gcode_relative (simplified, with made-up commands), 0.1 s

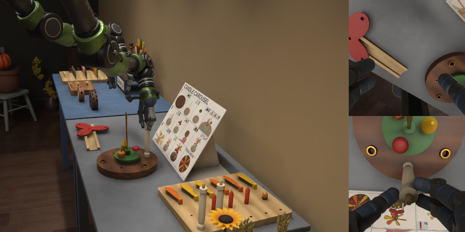R 569 -70 164, 0 0 -100, 38 93 0, 16, tips 0 -17 145, 12 16 146, -12 16 147. L 665 191 249, -13 -3 -99, 5 -100 3, 75, tips 0 47 145, 12 -46 147, -12 -45 147. Base. Camera -458 -1070 685, 72 61 -32, 65 -76 3

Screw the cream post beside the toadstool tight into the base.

T1 G91 G1 X0.4 Y-0.2 Z0.2 A0.1 B0.0 C10.4 S19.7
T1 M100 (thumb) 0.0 -1.4 0.2
T2 G91 G1 X0.0 Y0.0 Z0.0 A0.0 B0.0 C0.0 S75.7
